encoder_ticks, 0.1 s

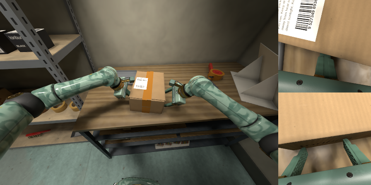R joints 53 41 -49 105 88 -81 -19, 539 -139 68, 34 48 -81, 94 -9 34, 80. L joints 75 35 -75 97 90 -76 -18, 559 85 69, 30 -38 -87, -93 8 -36, 0. Torso joints 319. Base. Head 3 45. Camera 154 4 498, 71 4 -71, 5 -100 0
2654,2518,1491,3242,3048,1124,1827,80,2907,2446,1192,3147,3071,1182,1845,0,319,0,0,2048,2083,2560

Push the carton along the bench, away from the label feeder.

2672,2473,1473,3218,3059,1117,1800,80,2892,2512,1197,3213,3061,1189,1884,0,319,0,0,2048,2083,2560
